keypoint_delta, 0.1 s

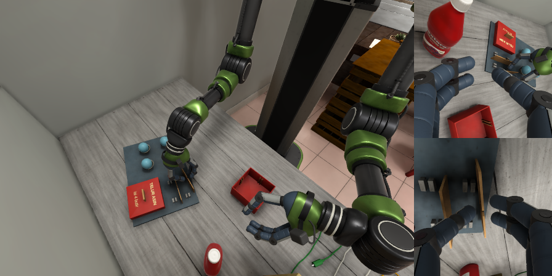R -79 649 310, 21 97 -12, 84 -12 53, 16, tips 0 -17 146, 12 16 146, -12 16 146. L 106 477 116, -78 62 6, -35 -51 78, 20, tips 0 19 145, 12 -18 147, -12 -18 147. Base. Camera 702, 0 80 60, 100 0 0

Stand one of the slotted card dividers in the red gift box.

R502511498496500496503499501t500500500i500501500m500501500 L500500500499498504502503497t500500500i500500500m500500500 B500500500
